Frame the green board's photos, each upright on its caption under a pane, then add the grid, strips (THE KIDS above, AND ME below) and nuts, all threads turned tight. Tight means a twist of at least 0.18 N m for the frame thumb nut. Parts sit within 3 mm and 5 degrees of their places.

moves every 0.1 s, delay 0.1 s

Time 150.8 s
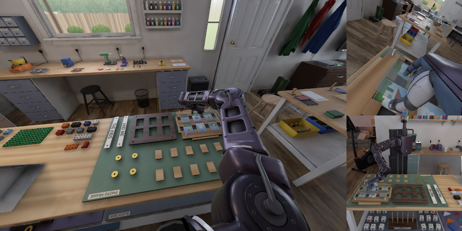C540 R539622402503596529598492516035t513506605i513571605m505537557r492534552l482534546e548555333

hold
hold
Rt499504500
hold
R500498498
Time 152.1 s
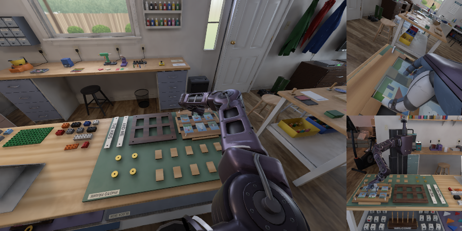C540 R539626402504596529599492515035t513506605i513571605m505537557r492534552l482534546e547558333

R499510499
R500505499
R500502497
R500500496499500500500
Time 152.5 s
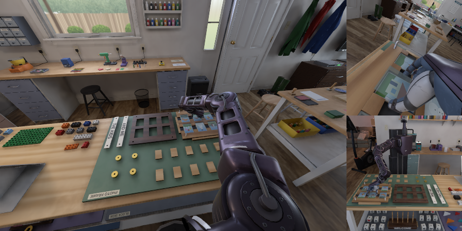C540 R539630402504596529599492515035t513506605i513571605m505537557r492534552l482534546e546559333

R500500497496500499500
R499500500493500499500
R497501500493500499500
R497500500
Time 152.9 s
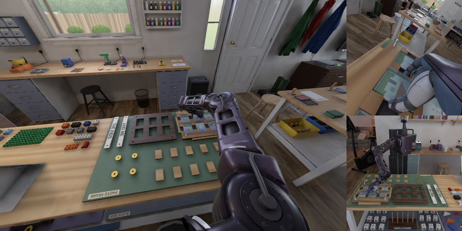C540 R539630402505597522598492516035t513506605i513571605m505537557r492534552l482534546e543560334

R498499499499500502500
R500500499500500504500
R501501499500500506500
R501501499499500506500
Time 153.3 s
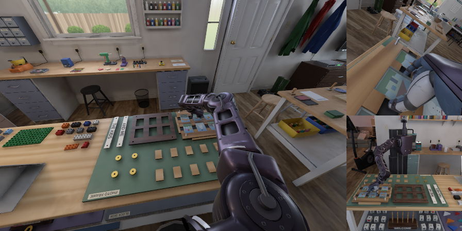C540 R539631402500598521599496516035t513506605i513572605m505537557r492534552l482534546e544560334

hold
R500499499500500502500
hold
R500499499
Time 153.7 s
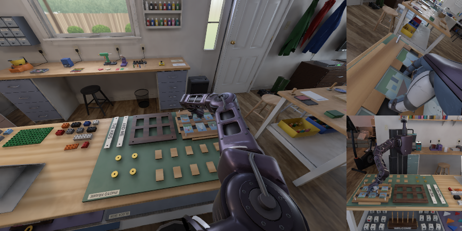C540 R539631402497598520599500516035t513506605i513572605m505537557r492534552l482534546e545560333

hold
Rt499502500i500498500
Rt500501500i500501500
Rt500498500i500502500
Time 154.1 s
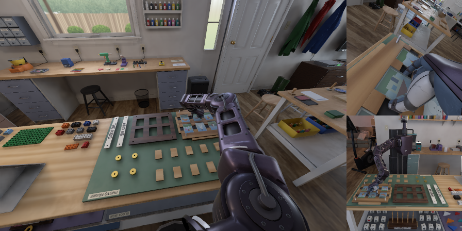C540 R539631402496598520599500516036t513506605i513572605m505537557r492534552l482534546e545560333

Rt500496500i500504500
Rt500495500i500504500
Ri500504500m500500501r500500501l500500501
Rm500500503r500500502l500499502
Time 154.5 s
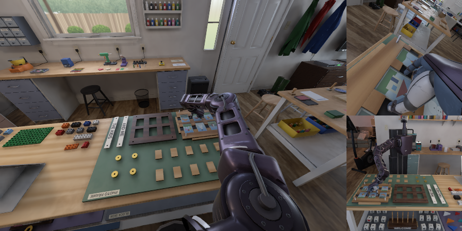C540 R539631402497598520599500516042t513502605i512577605m505537557r492534552l482534546e545560333

Rm500500504r500499502
R500494499r500499503l501499503
R500484498m500500502
R500475498
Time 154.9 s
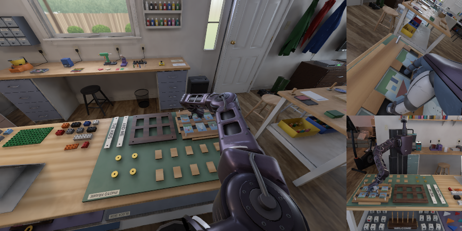C540 R539629402497598520599500516044t513501605i512578605m505537561r492533555l482533550e546559333

R500471498m500500501
R500477499
R499487499
hold
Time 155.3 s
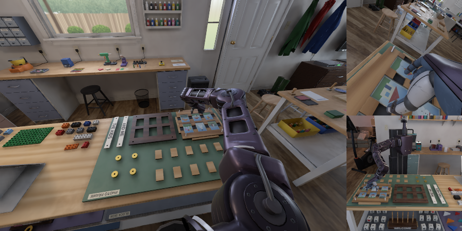C540 R539620402496598520599500516044t513501605i512578605m505537562r492533555l482533550e549555333

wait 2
R500499499
Rt500499500i501502500m500500503
Rt500495500i503505500m499503518
Rt500491500i505509500m499521536
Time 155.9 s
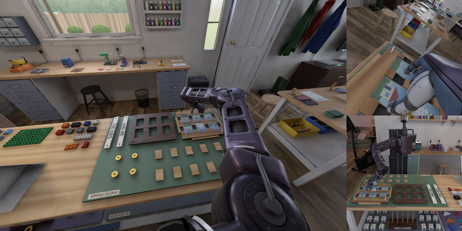C540 R539620402497598520599500516045t513500605i513579605m505537564r492533555l482533550e549555333

Rt500490499i505507500m500541537
Ri505506499m501549524
Rm501532507
Rm501517501
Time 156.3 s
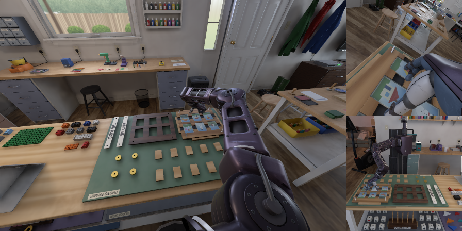C540 R539620402497598520599500516081t513490603i519588605m505579606r492533555l482533550e549555333

hold
hold
R490499496499494500500t500509501i500495501m500494500e500496501
R478499492498486499500t500516501i500488501m500489500e501494500
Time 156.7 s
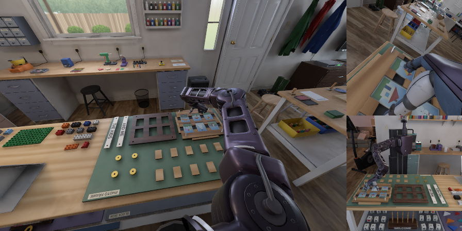C540 R539620402496598520599500516081t513490603i520589604m506589606r492533555l482533550e549555333

R463499488497477499500t500515501i500487501m500489500e503493500
R453499485497470498500t500512500i500489500m500489500e501494499
R446500483496466498500t500506500i500489500m500489500
R443499483496465498500t500506500i500499500m500498500
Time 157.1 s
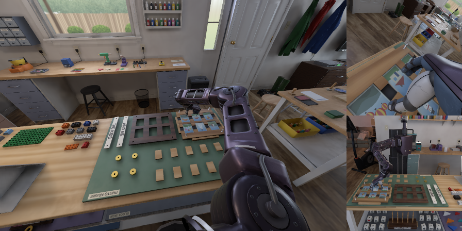C540 R523620397493599514588499548055t513507605i520574606m505575606r492533555l482533550e549552333

R444499483496466498500t501519498i499493500m500493499r500501498l500500499
R445499483497466497500t500505500i500498500m500497500r499500500l499500500
R445500483497466497500t501515497i499490499m500490498r500500499l500500499
R444500482498465496500t499492501i500499500m500499500r500500501l500500501e481495504
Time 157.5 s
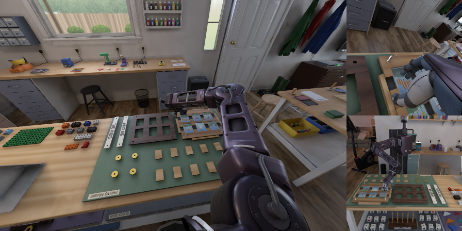C540 R502620390492600506557500582037t513519604i520568606m505568605r492534555l482533550e545552334

R444500482498465496500i500501500e479494504
R444501483499466496500e476497504
R446505483499467496500t500495500e475499503
R449509483500469497500
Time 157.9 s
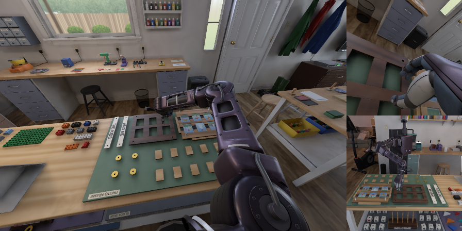C540 R480621383497600501512500599042t512512605i520567605m505567605r492534555l482533550e535550336

R462510487500477498500
R477510492500486499500
R490507496
R497503498500498500500
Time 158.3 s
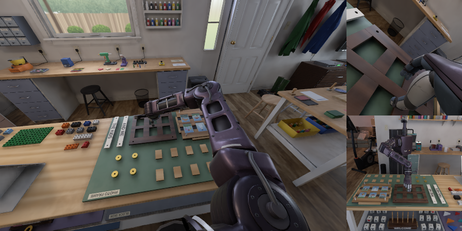C540 R466625379500600500484500599044t512511605i520567605m505568605r492534555l482533550e529552336

hold
hold
R500503501
R499509503
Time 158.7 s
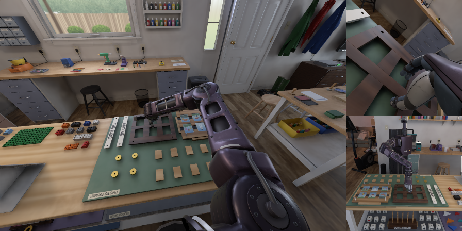C540 R466626379500600500483500599044t512511605i520567605m505568605r492534555l482533550e528552336

R499515502500501500500
R500517500
R500511499
hold
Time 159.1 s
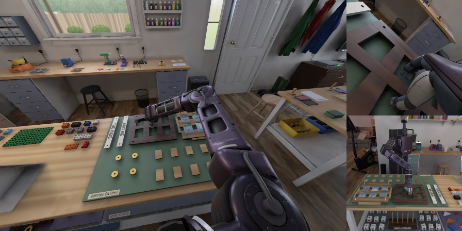C540 R466632379500600500484500599044t512511605i520567605m505568605r492534555l482533550e527556336

hold
hold
Rt500513500i500488500m500488500
hold
Rt500512500i500487500m500488500
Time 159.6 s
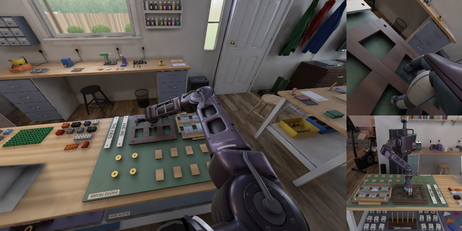C540 R466632380500600500484500599027t512519605i520559606m505559605r492534555l482533550e526556336

Rt500509500
Rt500500499i500498500m500499500
Rt501507497i500496498m500497498r500500499l500500499
Rt502514495i499493497m499494497r500500497l500500498
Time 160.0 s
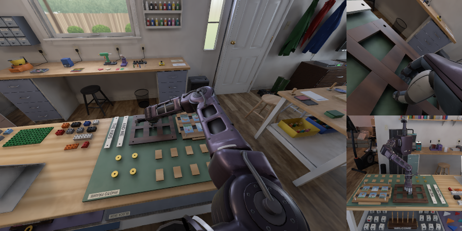C540 R466632380500600500484500599021t513522604i520555605m506555605r492534555l482533550e526556336

Rt502519494i499491497m499492497l501500498
R500493499t502518495l501500498
R500482499r500500498l501501498
R503473499r500500498
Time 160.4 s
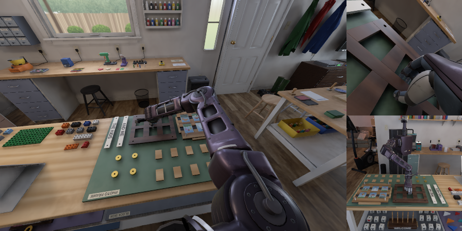C540 R466629379500600500484500599019t513523604i520555605m505555605r492534552l483533548e527555336

R508469499i499490497m500492497r500500498l500500498e512483500
R521473501e524482498
R537480504t501516495r500500498l500500498
R551488506
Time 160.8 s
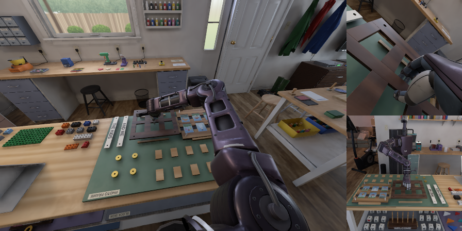C540 R474620381500600500484500599019t513523604i521555605m505555605r492534550l482533546e537548335

R557494507
R558497506i498491497r500501498l500501498
R557499506
R557499506
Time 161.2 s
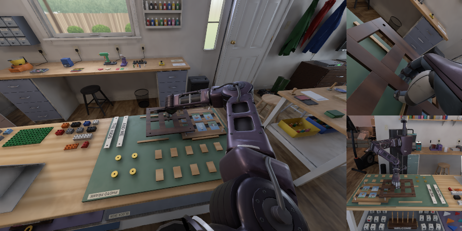C540 R496618384500600500484500599019t512523604i520555605m505555605r492535548l482534543e556549330

R558499507
R558498506r499501499l500501500
R557498506
R558498506
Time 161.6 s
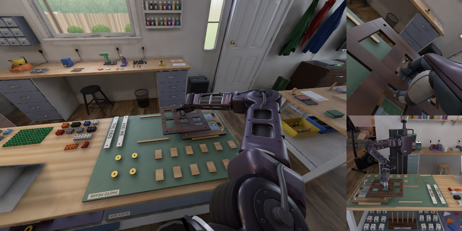C540 R519618387500600500484500599019t512523604i520555605m505555605r492535547l482535543e572552322

R557498507
R549501506
R536506504
R521507502
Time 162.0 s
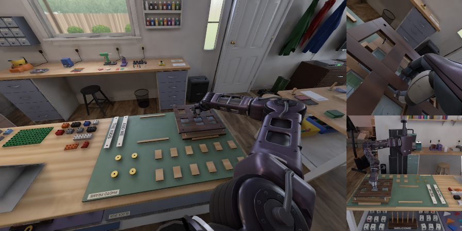C540 R538619390500600500484500599019t512523604i520555605m505555605r491535547l482535543e580555315

hold
hold
hold
hold
hold
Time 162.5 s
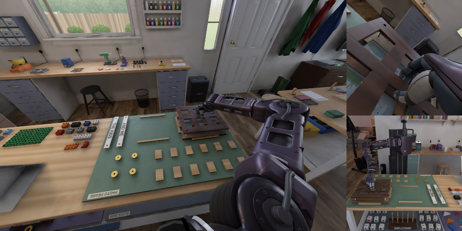C540 R541621390500600500484500599019t512523604i520555605m505555605r491535547l482535543e581555314

R499499499
R498499499
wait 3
R499501499501501499500
R498504499501501498500
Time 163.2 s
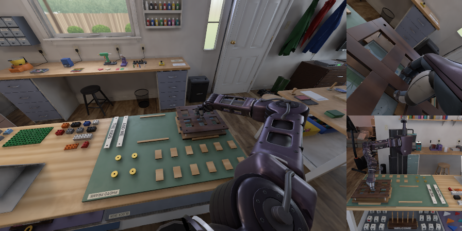C540 R540621390500600500484500599019t512523604i520555605m505555605r491535547l482535543e581555315

R498506498
R499505498
R500504499
R500503499
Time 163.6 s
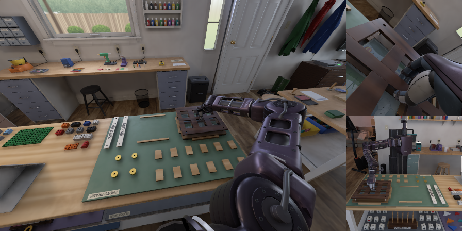C540 R540623390502600500485500599019t512523604i520555605m505555605r491535547l482535543e580555315

hold
hold
hold
R499502499
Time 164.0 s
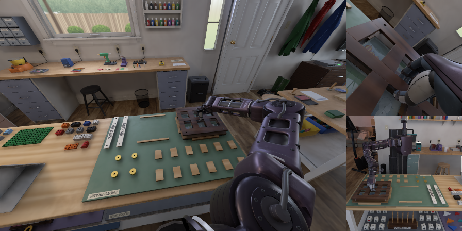C540 R540624390502600501485500599019t512523604i520555605m505555605r491535547l482535543e580555316

R499506499
R499508499
R499507499
R499506499
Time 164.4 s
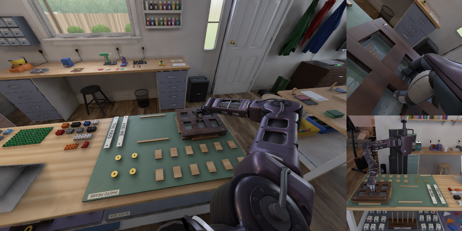C540 R540627390502600500485500599019t512523604i520555605m505555605r491535547l482535543e579555316

R500504499
hold
R499500499
R499499499
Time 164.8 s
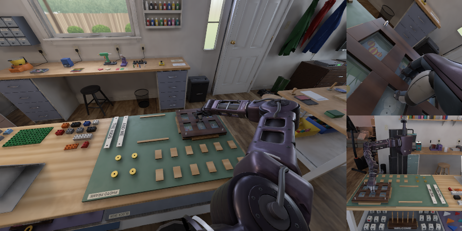C540 R540629390502600501485500599019t512523604i520555605m505555605r491535547l482535543e578555317

hold
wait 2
Rt502512497i499493498m500493497
Rt501504499i500498499m500498499
Rt500499500i500501500m500501500
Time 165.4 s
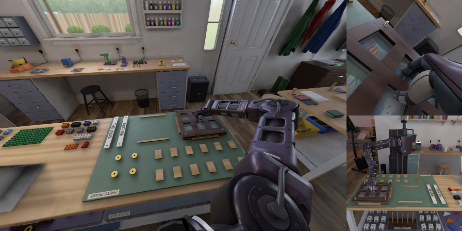C540 R540629390502600501485500599020t513523604i520555605m505555605r491535547l482535543e578555317

Rt500497500i500503500m500503500
Rt500495500i500505500m500505500
Rt500489500i500511500m500511500r500500503l500498502
R500500499500500499500t500491500i500509500m500509500r500499503l500499502
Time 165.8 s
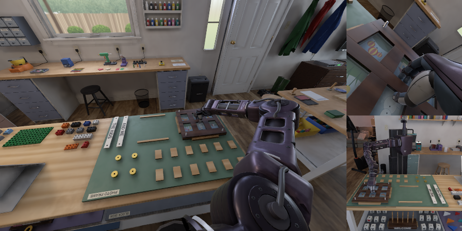C540 R540628391502600501485500599031t512517604i520561605m505561605r491535547l482535543e578555317

Rt500495500r500499506l500498504
R499500499r500500504
Rr500500502l500500502
R499498499r500500502l501500501
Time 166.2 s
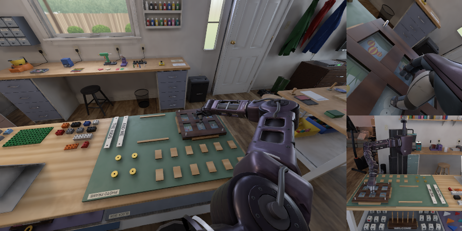C540 R540629391502600501485500599042t512512604i520567605m505567605r491535553l481533547e578555317

R499490499l501500501
R499481499
R499475499r500500501l500500501
R500474499r500500501l500500501
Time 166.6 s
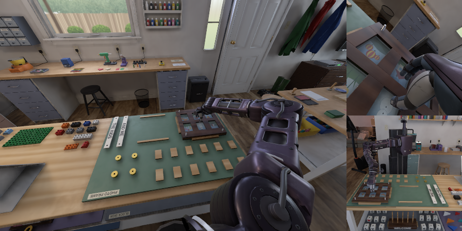C540 R540623391502600501485500599042t512512604i520567605m505567605r491534554l482533548e580555316

R500474499l500500502
R500476499
R499484499r500499501
hold
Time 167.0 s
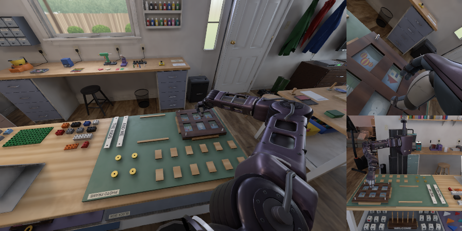C540 R540614390502600501485500599042t512512604i520567605m505567605r492534555l482533550e582555314

hold
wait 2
B500500501
B500500508
B500500521
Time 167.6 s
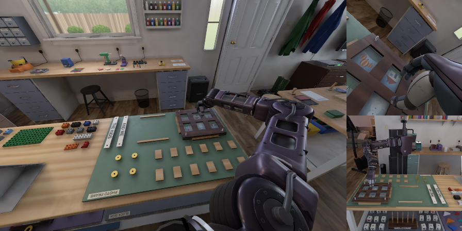C540 R540614390502600501485500599042t512512604i520567605m505567605r492533556l482533550e581555314

B500500536
B500500550
B500500561
B500499569
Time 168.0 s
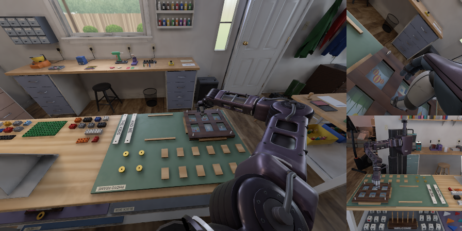C540 R540614390502600501485500599042t512512604i520567605m505567605r492533556l482533550e579555316

B499499574
B499500576
B500500573
B500500568
